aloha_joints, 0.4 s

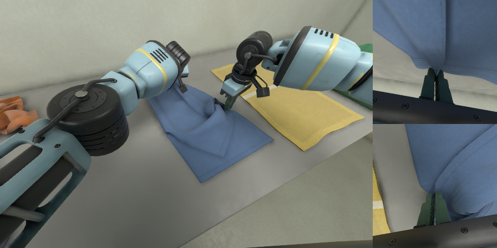R joints 130 34 -94 84 -87 83 -169, 617 -182 27, 9 7 -99, -63 78 0, 5. L joints 123 -14 -97 18 64 -57 53, 813 30 29, 65 12 -75, -18 98 0, 4. Torso joints 279. Base. Head -3 49. Camera 230 -4 376, 66 -3 -75, -5 -100 0
[2.149, -0.243, -1.689, 0.314, 1.109, -1.000, 0.921, 0.04, 2.263, 0.587, -1.637, 1.460, -1.525, 1.447, -2.947, 0.05, 0.279, 0.000, 0.000, 0.000, -0.051, 0.852]

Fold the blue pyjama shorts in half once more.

[2.109, -0.257, -1.471, 0.284, 0.901, -1.017, 0.884, 0.05, 2.256, 0.583, -1.639, 1.460, -1.527, 1.442, -2.943, 0.06, 0.281, 0.000, 0.000, 0.000, -0.049, 0.852]
